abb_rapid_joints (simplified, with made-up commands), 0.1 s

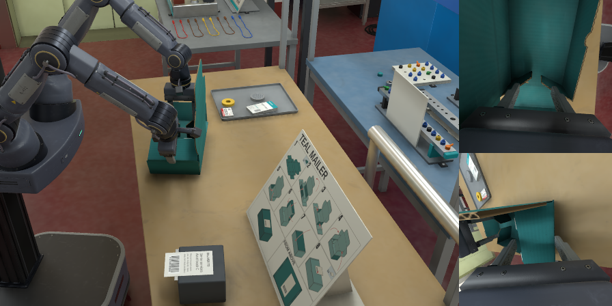R joints -6 44 -12 86 29 57 -22, 531 -106 111, -1 59 -81, 1 -81 -59, 79. L joints -24 47 -21 86 -6 51 -76, 527 124 84, 1 0 -100, -100 -1 -1, 66. Torso joints 547. Base. Camera 798 -1393 977, -6 82 -56, 100 7 0
T_ROB_R: MoveAbsJ [-5.6,43.5,-12.0,85.8,29.3,56.7,-21.5], v10, fine, tool0;
T_ROB_R: g_MoveTo 78.8;
T_ROB_L: MoveAbsJ [-24.5,47.4,-20.5,86.2,-6.4,51.4,-75.6], v10, fine, tool0;
T_ROB_L: g_MoveTo 65.6;
Set_torso [547.3];
Set_base [0.0,0.0,0.0];

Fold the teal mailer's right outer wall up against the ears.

T_ROB_R: MoveAbsJ [-4.4,44.0,-11.0,85.9,30.5,56.8,-22.9], v80, fine, tool0;
T_ROB_R: g_MoveTo 79.5;
T_ROB_L: MoveAbsJ [-23.9,48.5,-20.2,86.5,-6.0,50.4,-75.9], v80, fine, tool0;
T_ROB_L: g_MoveTo 65.0;
Set_torso [545.5];
